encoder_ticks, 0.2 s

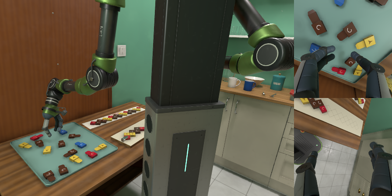R joints -8 -56 141 19 -85 30, 202 -178 244, 56 0 -83, 72 -49 48, 126, tips 0 -75 146, 12 74 147, -12 74 147. L joints 39 2 77 -37 -94 -68, 319 496 70, 1 -1 -100, -85 52 -1, 39, tips 0 29 145, 12 -27 147, -12 -28 147. Torso joints 827. Base. Camera -675 320 570, 90 -30 -31, -30 -95 5
1957,1412,3657,2263,1079,2391,126,0,-75,146,12,74,147,-12,74,147,2489,2075,2919,1629,981,1277,39,0,29,145,12,-27,147,-12,-28,147,827,0,0,2048

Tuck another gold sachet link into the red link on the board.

1956,1412,3657,2262,1079,2393,126,0,-75,146,12,74,147,-12,74,147,2587,2178,2787,1592,1094,1187,39,0,29,145,12,-28,147,-12,-28,147,827,0,0,2048
